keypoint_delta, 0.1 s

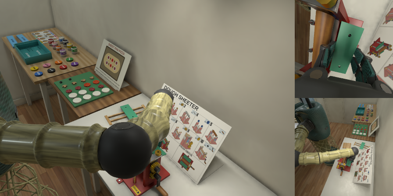R 46 781 750, -16 98 -12, 77 20 60, 55. Base. Camera 913, 2 58 82, 100 -3 0

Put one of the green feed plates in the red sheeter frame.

R497503499512504510489498492 B500500500
